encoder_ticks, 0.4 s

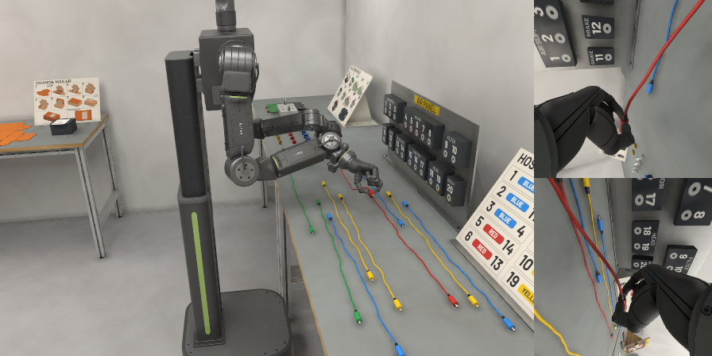R joints -7 12 -10 111 -40 -69 3, 451 -324 97, 4 -73 -68, 100 0 7, 3, tips 14 27 90, 16 48 92, 5 38 54, -8 36 48, -19 34 44. L joints -3 5 -22 108 -51 -76 8, 453 233 97, 5 73 -68, -100 0 -7, 4, tips 15 -27 90, 16 -48 92, 5 -38 54, -8 -36 48, -18 -35 44. Torso joints 880. Base. Camera 33 -1560 687, 7 92 -38, 99 -10 -5
1966,2180,1935,3316,1587,1268,2085,3,14,27,90,16,48,92,5,38,54,-8,36,48,-19,34,44,2008,2102,1798,3278,1469,1180,2142,4,15,-27,90,16,-48,92,5,-38,54,-8,-36,48,-18,-35,44,880,0,0,2048

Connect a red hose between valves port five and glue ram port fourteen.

1959,2251,1906,3395,1726,1293,1986,0,15,30,89,16,44,89,5,37,54,-8,36,48,-18,34,44,2007,2135,1743,3319,1550,1230,2066,0,15,-30,89,16,-44,89,5,-38,54,-8,-36,48,-18,-34,43,880,0,0,2048
